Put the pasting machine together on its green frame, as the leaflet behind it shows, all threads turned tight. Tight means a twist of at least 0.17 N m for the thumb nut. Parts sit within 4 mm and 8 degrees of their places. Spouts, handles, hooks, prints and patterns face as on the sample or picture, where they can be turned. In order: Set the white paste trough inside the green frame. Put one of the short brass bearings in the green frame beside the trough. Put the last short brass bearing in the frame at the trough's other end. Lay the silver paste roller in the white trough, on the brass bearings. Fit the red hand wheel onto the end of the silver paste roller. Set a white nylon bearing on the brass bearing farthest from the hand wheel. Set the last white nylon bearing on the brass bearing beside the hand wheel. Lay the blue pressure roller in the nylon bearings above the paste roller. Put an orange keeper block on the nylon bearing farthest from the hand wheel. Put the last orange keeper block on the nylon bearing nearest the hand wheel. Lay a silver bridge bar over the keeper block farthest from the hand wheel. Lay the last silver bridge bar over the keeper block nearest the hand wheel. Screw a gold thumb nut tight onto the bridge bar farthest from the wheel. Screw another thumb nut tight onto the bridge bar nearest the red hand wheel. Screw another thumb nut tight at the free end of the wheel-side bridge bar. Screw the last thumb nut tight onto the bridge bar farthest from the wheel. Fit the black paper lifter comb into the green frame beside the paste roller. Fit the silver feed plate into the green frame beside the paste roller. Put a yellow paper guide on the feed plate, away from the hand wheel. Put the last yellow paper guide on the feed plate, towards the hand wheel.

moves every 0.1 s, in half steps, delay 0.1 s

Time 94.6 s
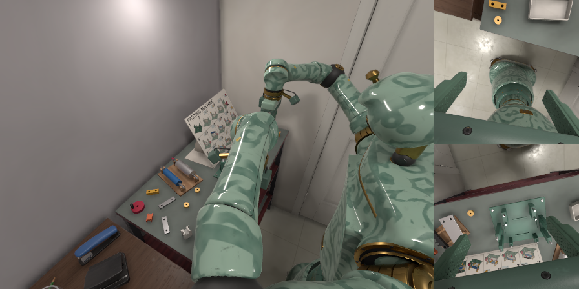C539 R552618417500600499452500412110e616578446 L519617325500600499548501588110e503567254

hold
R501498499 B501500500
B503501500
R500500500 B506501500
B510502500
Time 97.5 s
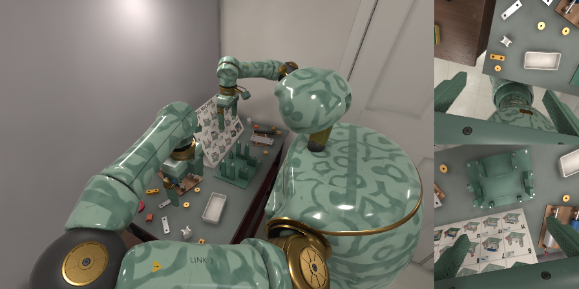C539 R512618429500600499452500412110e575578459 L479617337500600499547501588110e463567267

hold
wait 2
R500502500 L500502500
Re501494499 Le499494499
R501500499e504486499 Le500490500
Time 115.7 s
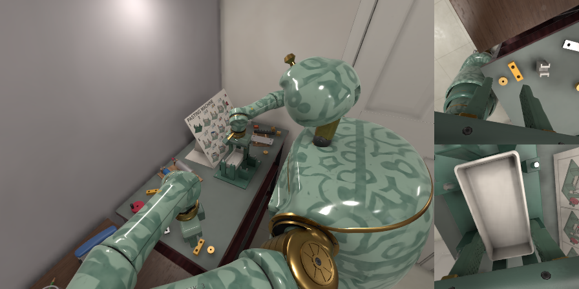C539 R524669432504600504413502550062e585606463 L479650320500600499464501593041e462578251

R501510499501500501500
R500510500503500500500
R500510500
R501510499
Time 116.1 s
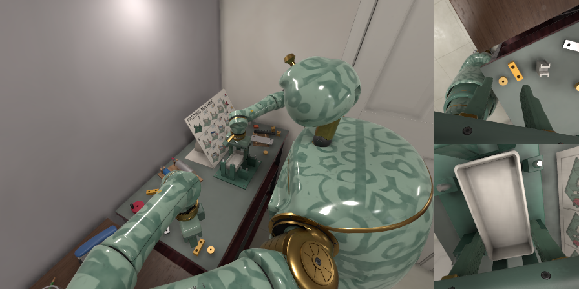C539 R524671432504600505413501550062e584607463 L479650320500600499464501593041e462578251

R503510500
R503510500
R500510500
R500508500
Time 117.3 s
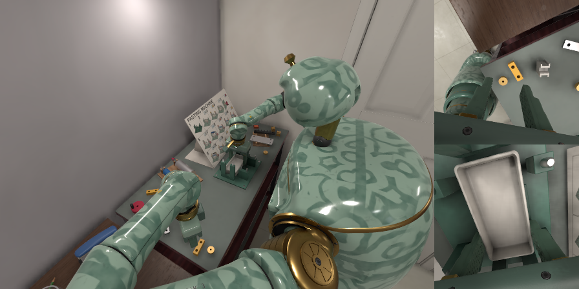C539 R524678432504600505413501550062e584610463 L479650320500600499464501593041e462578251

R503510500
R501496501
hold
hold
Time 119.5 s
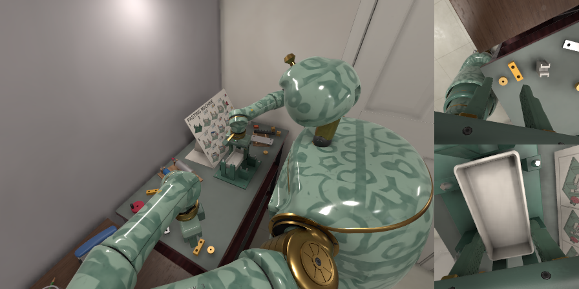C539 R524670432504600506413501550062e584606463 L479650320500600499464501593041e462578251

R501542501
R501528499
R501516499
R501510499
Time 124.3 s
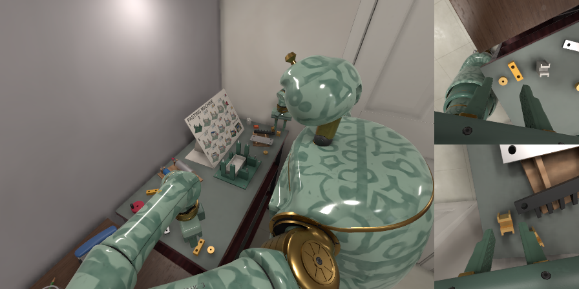C539 R590675495499600499407499537035e639601446 L479650320500600499464501593041e462578251

R500512497500502500500
R500526497
R500530497500502500500
R501526499
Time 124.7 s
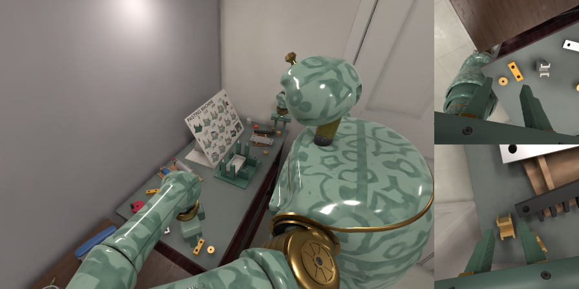C539 R590679495499600499407500538035e639601447 L479650320500600499464501593041e462578251

R501514499
hold
R499500499
R500500500500500500477
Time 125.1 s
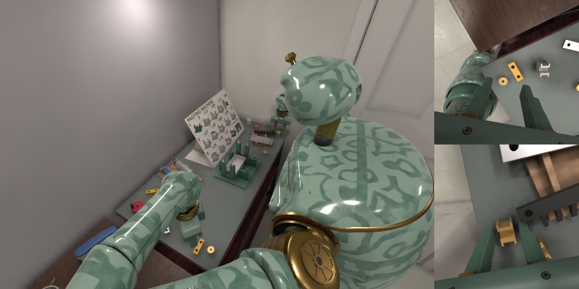C539 R590681495499600499408500538035e638602447 L479650320500600499464501593041e462578251

hold
hold
hold
R500498500
R500480500500500500492
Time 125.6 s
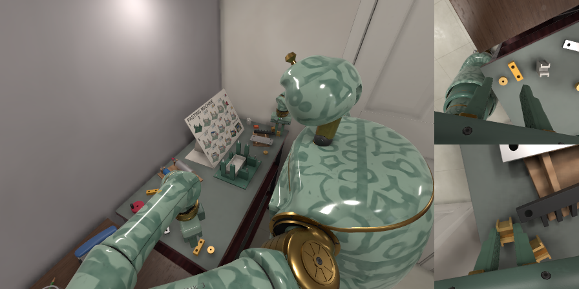C539 R590681495499600499408500538020e638602447 L479650320500600499464501593041e462578251

R499458499
R493442493500508500500
R485436484500520500500e507498493
R471440473500528500500e503500497
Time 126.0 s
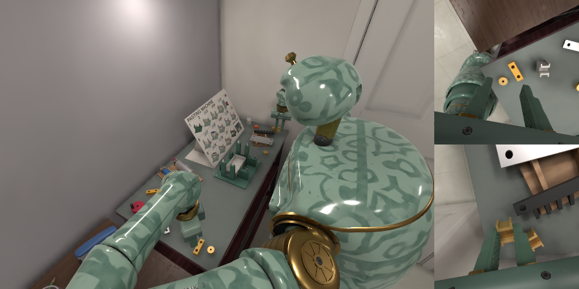C539 R588672494499600499409499542020e640601446 L479650320500600499464501593041e462578251

R457450464500534500500e499504501
R451460458500536500500
R453470457500538500500
R453476459500538500500
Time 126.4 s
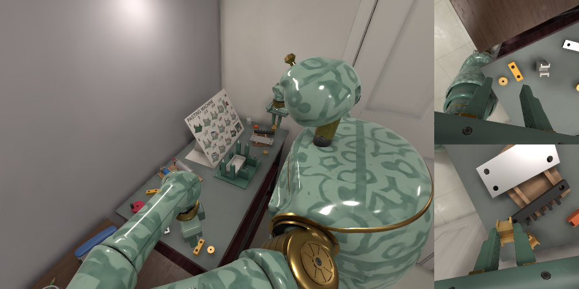C539 R580662486500600500423500564020e640601446 L479650320500600499464501593041e462578251

R454478461499536501500
R455480462499536501500
R457482461500538500500
R458484462500538500500
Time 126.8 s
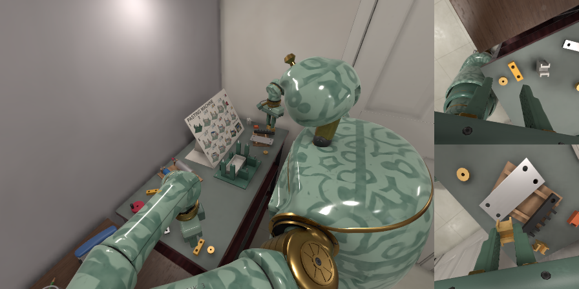C539 R570658477500600499444501583020e636601448 L479650320500600499464501593041e462578251

R458482462499536501500
R460482464499536501500
R460482464500538500500
R460482464500538500500
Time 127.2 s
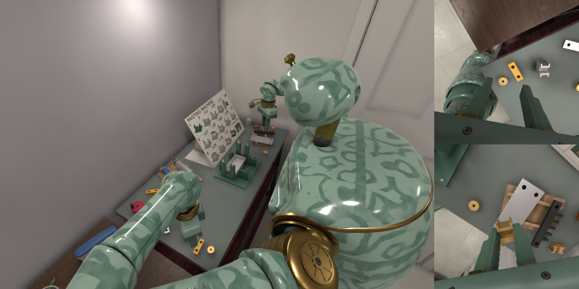C539 R561654470500600499469501595020e632600452 L479650320500600499464501593041e462578251

R458482462500536500500
R457482464500536500500
R458482462500538500500
R457482461500538500500
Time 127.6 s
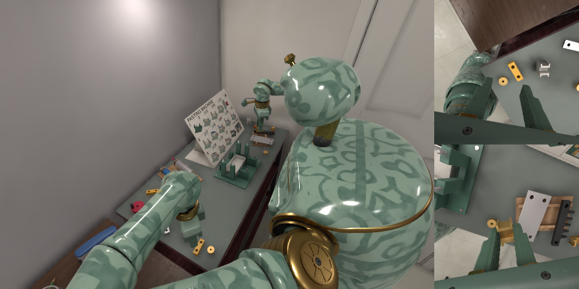C539 R552650462500600499496501600020e624600456 L479650320500600499463501593041e462578251

R456482460500538500500
R451484458501536501500
R450486457500536503500e447490517
R450490454499536501500e443486516
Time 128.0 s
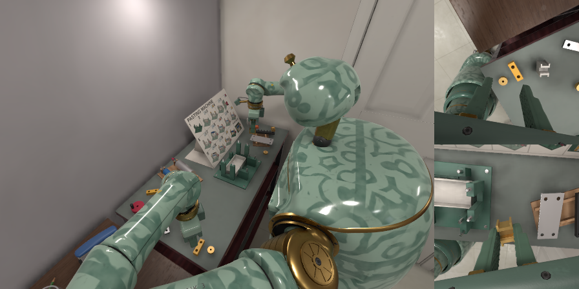C539 R542647453500600500524500597020e614599460 L479650320500600499464501593041e462578251

R450496454500534500500
R457512461500528500500
R468530473499524501500
R483536486499514501500
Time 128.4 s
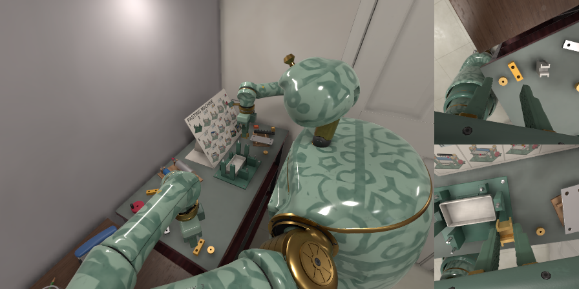C539 R532648444501600500546500589020e602597463 L479650320500600499464501593041e462579251

R496532496500506500500
R501520499
hold
hold
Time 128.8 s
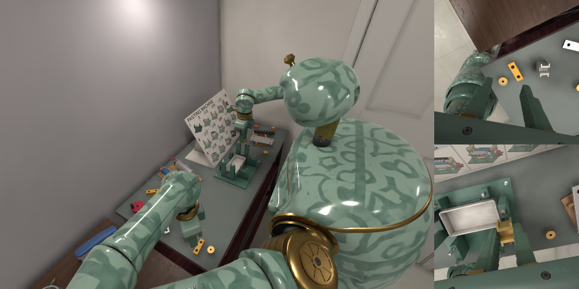C539 R531654443501600500550500587020e599599463 L479650320500600499464501593041e462579251

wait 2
R501504499
R501510499
R501514499
R500520500
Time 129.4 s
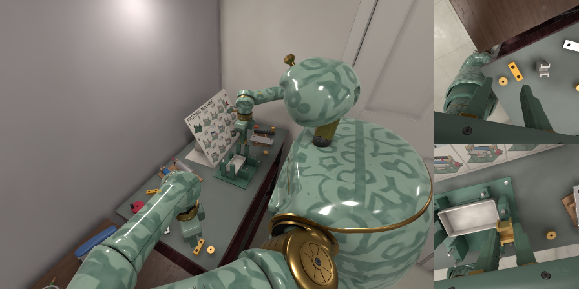C539 R531655443501600500550500587020e599599463 L479650320500600499463501593041e462579251

R500532500
R503542500
R503548500
R501548499
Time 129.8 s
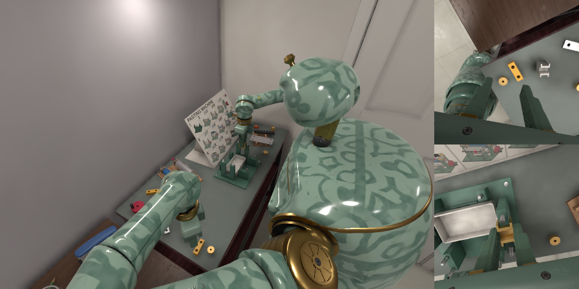C539 R531662443501600500550500587020e599601463 L479650320500600499464501593041e462579251

R501548499
R501546499
R501532499
R503514500
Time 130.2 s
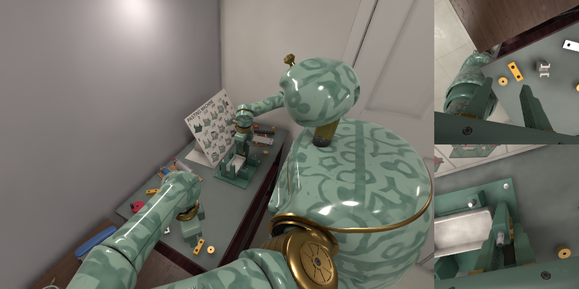C539 R531673443501600500550500587020e598605463 L479650320500600499464501593041e462579251

R503504500
hold
hold
R500500500500500500500
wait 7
R500500500500500500510
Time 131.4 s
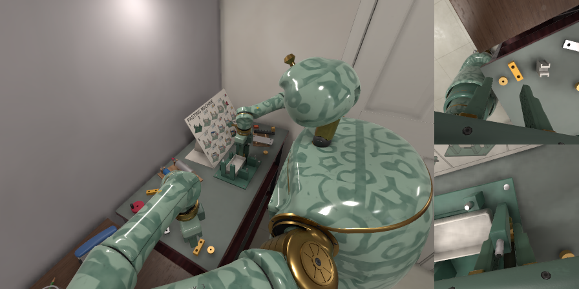C539 R531675443500600500550500587020e598605463 L479650320500600499464501593041e462579251

R500500500500500500508
R501494499
R501474499
R501450499
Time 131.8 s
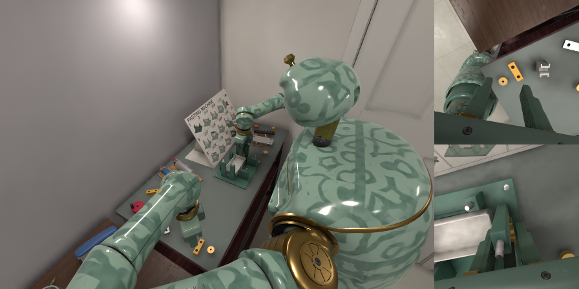C539 R531674443501600500550500587028e598605463 L479650320500600499464501593041e462579251

R500426500
R500412500500498500500
R506422506500490500500
R517442517499480499513
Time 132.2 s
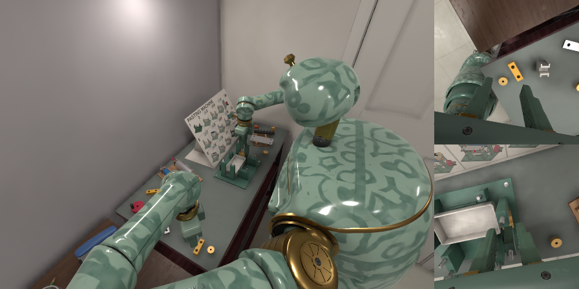C539 R531660443500600500549500587028e600601463 L479650320500600499463501593041e462579251

R537464542499466496500
R554482562499456496500
R562498570499448496500
R564510569499440496500
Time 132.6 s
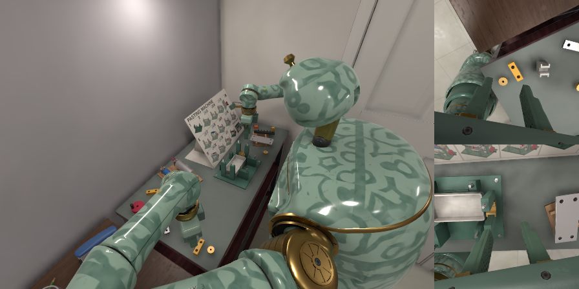C539 R538651451502600499528501596041e608599462 L479650320501600499464501593041e462579251

R560514568501438496500
R557514565501440496500
R554514562501440496500
R553516560501438496500
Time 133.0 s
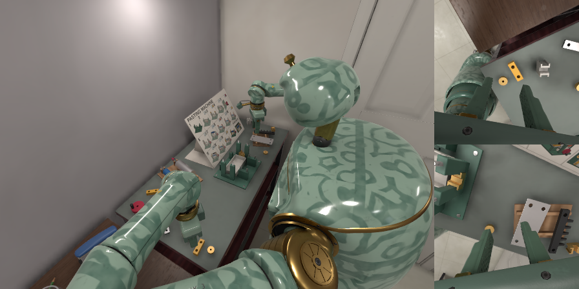C539 R550654466504600500484501599041e620600458 L479650320501600499463501593041e462579251

R553516560503438494500
R553514560504438496500
R551514562503438497500
R553514563503440497500
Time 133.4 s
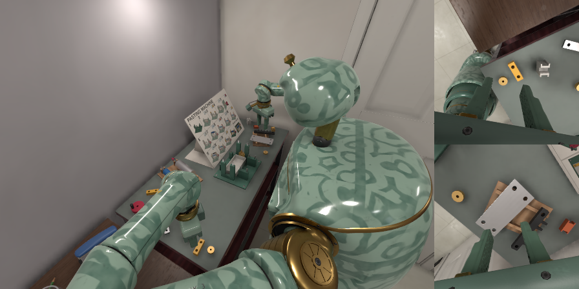C539 R562657479506600503442500581041e627600455 L479650320501600499463501593041e462579251

R554514565504440496500e524504488
R555518566504440496500e523506489
R558524569503440497500e517504489
R557530568504440499500e516502490
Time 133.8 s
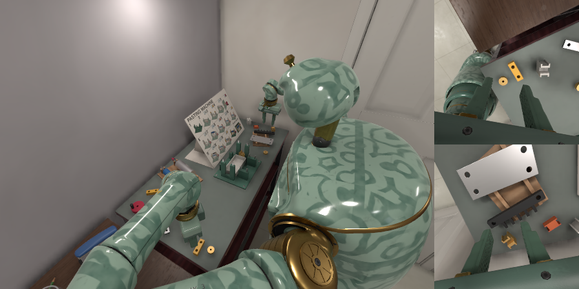C539 R573661493505600508412500548041e632601452 L479650320501600499464501593041e462579251

R551540559504448499500
R539546546504458499500
R524544527503472500500
R508532511503486500500
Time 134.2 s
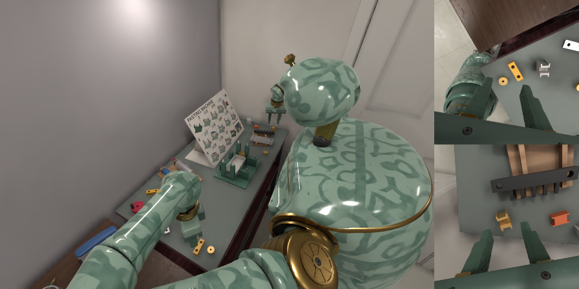C539 R584670506501599512401500511041e634601450 L479650320500600499464501593041e462579251

R501516501503494500500
hold
hold
hold
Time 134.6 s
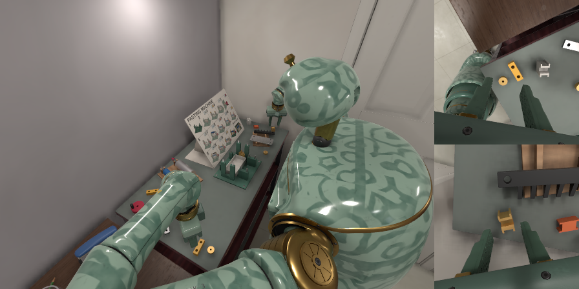C539 R585674508500599513400499504041e633601451 L479650320500600499463501593041e462579251

R499516501
R499530501
R500530500
R500522500
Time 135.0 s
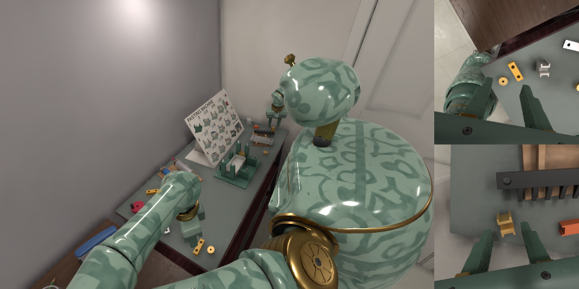C539 R584678508500599513400500505041e632602451 L479650320500600499464501593041e462579251

R500512500
hold
hold
R501498499499500499471
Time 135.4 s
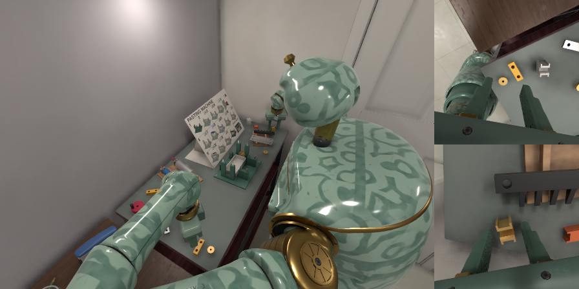C539 R584681508500599513400499505041e631602452 L479650320500600499464501593041e462579251

hold
R500500500500500500500
hold
R500496500
R500476500
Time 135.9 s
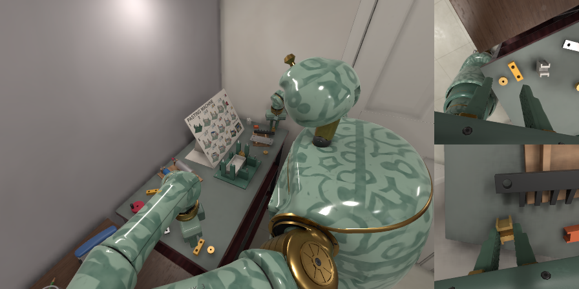C539 R584681508501599513400500505020e631602452 L479650319500600499464501593041e462579251

R500450497
R500428497
R496416496500496500500e514498492
R483424480500492500500e511500492
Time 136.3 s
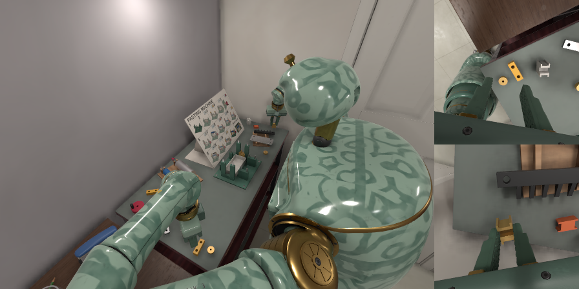C539 R584671508500599513400500504020e633601451 L479650320500600499463501593041e462579251

R468438458500488500500e511500492
R453454437500482500500
R438466421500478500500
R434478411497476500500
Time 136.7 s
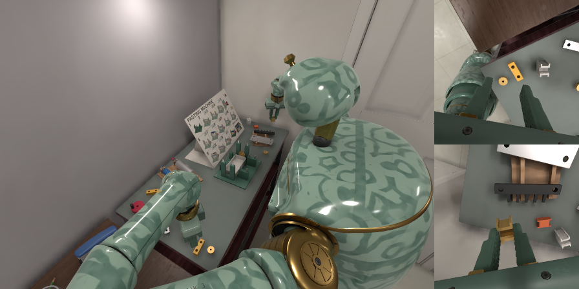C539 R578658500499599513400500495020e636601449 L479650320500600499463501593041e462579251

R431484408497474500500
R430488407497472500500
R430488407499470501500
R430488407499468501500
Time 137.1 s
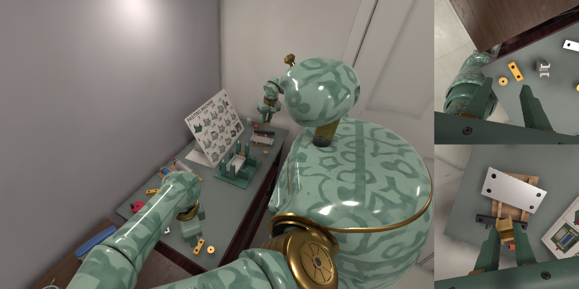C539 R564654481497599513403500476020e634600450 L479650320500600499463501593041e462579251

R430488407499468501500
R430488407499468501500
R430488407499468499500
R430488407499468499500
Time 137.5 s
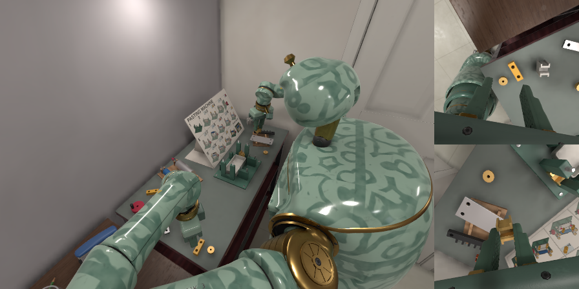C539 R549651461494599512411500454020e625599456 L479650320500600499464501593041e462579251

R430488407499468501500e416492531
R430486407499468501500e405488525
R432486407499468501500
R432488407499470501500
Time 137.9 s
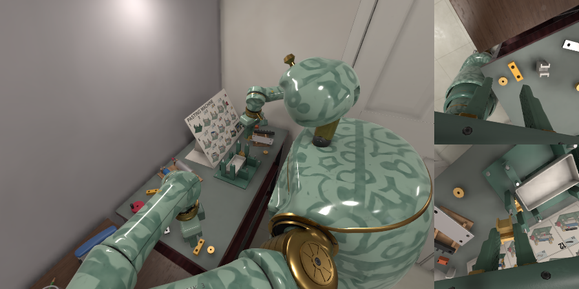C539 R534648441492599511424501435020e606598462 L479650320500600499464501593041e462578251

R431488408499472501500
R432492407499474501500
R434500408499476501500
R442514423499482501500
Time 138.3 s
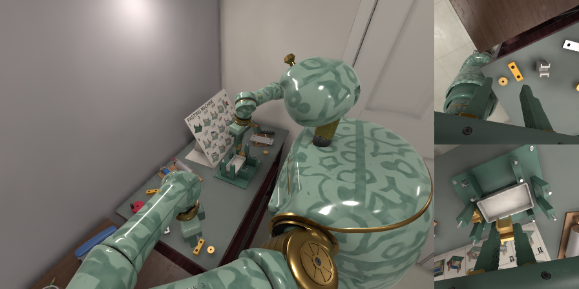C539 R520646422490599509440501420020e581597463 L479650320500600499464501593041e462578251

R457528441499486501500
R475534466499490501500
R489532486500494500500
R497518497
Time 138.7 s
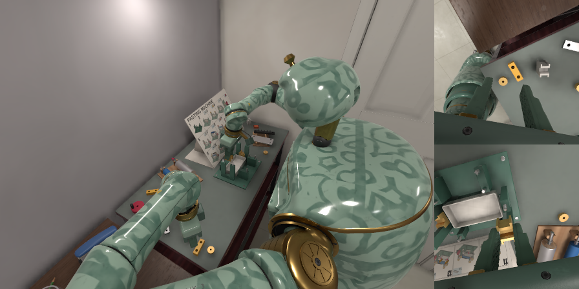C539 R511651409489599507449501414020e564599459 L479650320500600499464501593041e462578251

R501506499
R501500499
hold
hold
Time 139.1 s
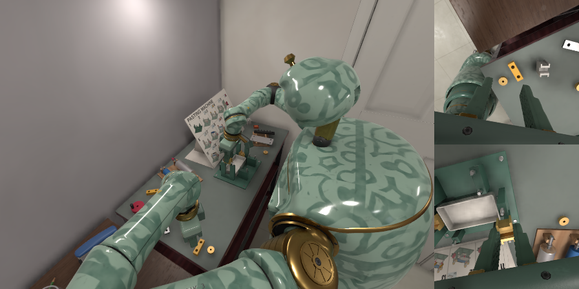C539 R510654409489599507450501414020e563601459 L479650320500600499464501593041e462578251

R500502500
R499508501
R499514501
R500520500
R501532499
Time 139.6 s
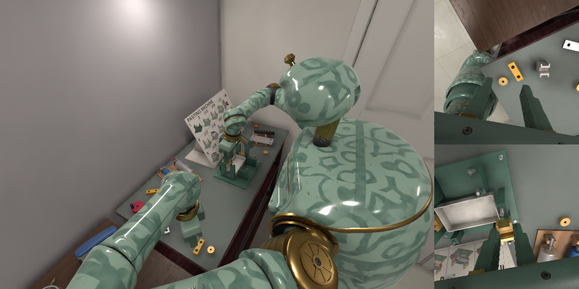C539 R510656409489599507450501414020e563602459 L479650320500600499463501593041e462579251

R501544499
R501548499
R501548499
R503548500
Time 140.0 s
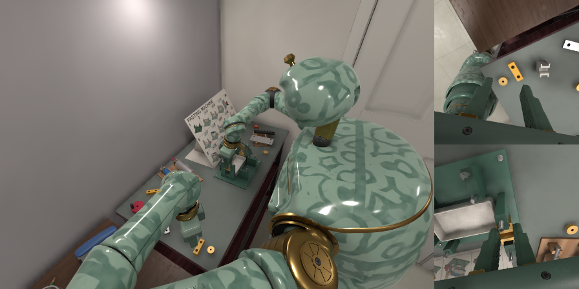C539 R510665409489599507450501414020e563606459 L479650320501600499463501593041e462579251

R501544501
R500530500
R501514499
R501504499
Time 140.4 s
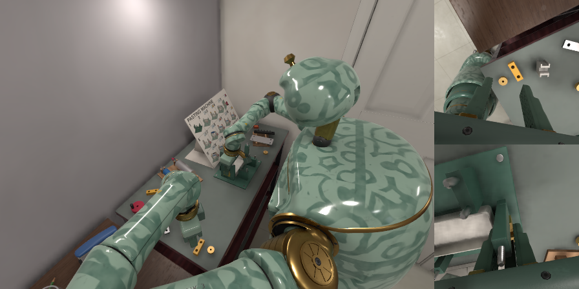C539 R510674409489599507450501414020e563611458 L479650320500600499464501593041e462579251

hold
hold
R500500500500500500500
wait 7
R500500500500500500510
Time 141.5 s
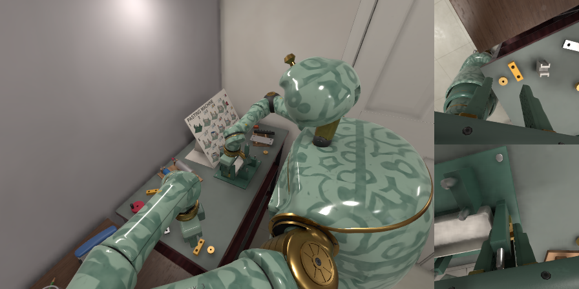C539 R510674409489599508450501414020e563611458 L479650320500600499464501593041e462579251

R500500500500500500508
hold
R501498499
R501494499
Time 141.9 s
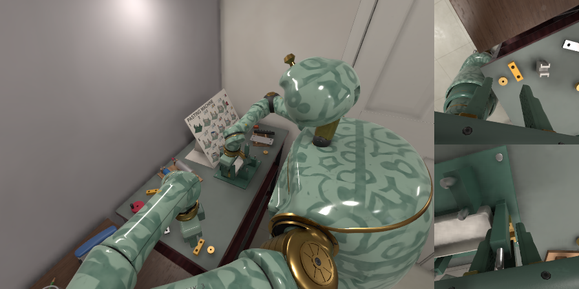C539 R510674409490599508450501414028e563611458 L479650320500600499464501593041e462579251

R500478500
R500458500
R501436499
R500424500
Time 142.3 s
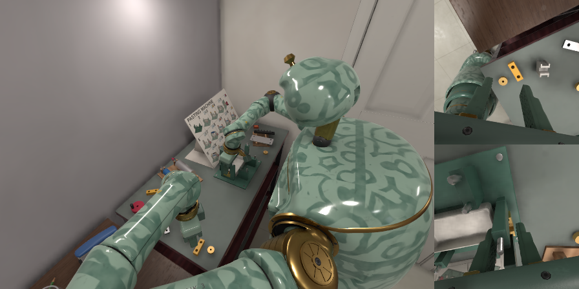C539 R510670409489599508450501414028e563609459 L479650320500600499464501593041e462579251

R492430500500502500500
R479446501499504499534
R453464506497508497500
R430478511497512494500
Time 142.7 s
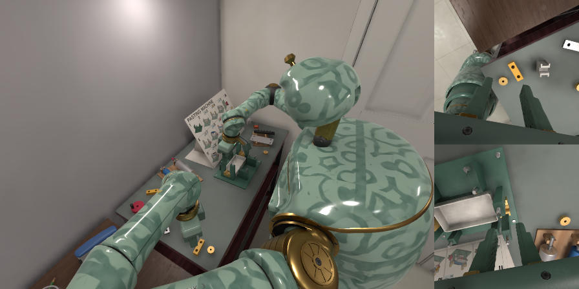C539 R508655409489599507449501414034e562601459 L479650320500600499463501593041e462579251

R413492514496514493500
R406502512494514494500
R404510512494516494500
R405516514496516496500
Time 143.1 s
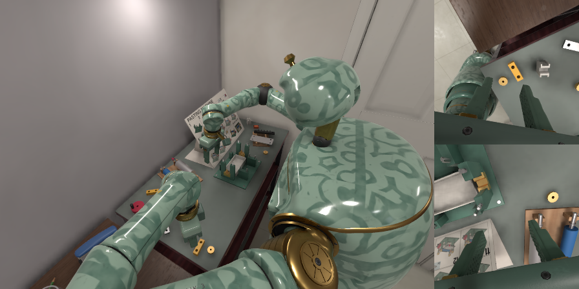C539 R490653412495600504441501420062e550599453 L479650320500600499464501593041e462578251

R406524512496516496500e437520452
R412530512496514496500
R428540511497512497500
R447544509497508500500
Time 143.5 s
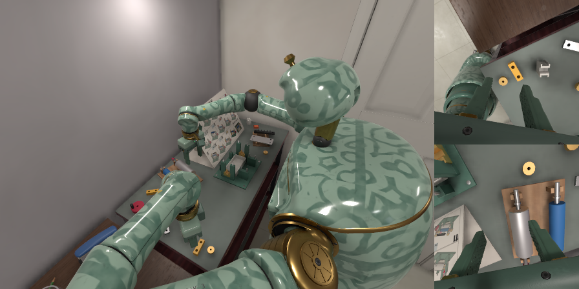C539 R470657414500600500432501427062e536602442 L479650320500600499464501593041e462579251

R473542504499506501500
R490532501
R500518500
hold
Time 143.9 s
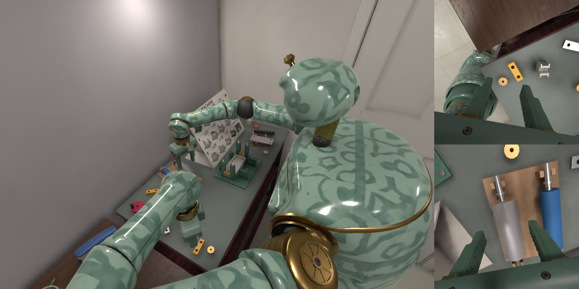C539 R462666416501600499428500431062e531606437 L479650320500600499464501593041e462579251

hold
R500502500
R500516500
R499530499
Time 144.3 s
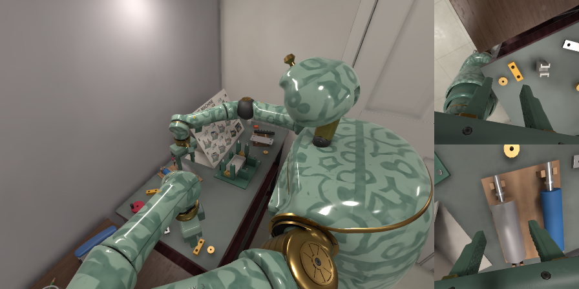C539 R462666416500600499428500430062e531607437 L479650320500600499464501593041e462579251

R500538500
R499536501
R500530500
R500520500
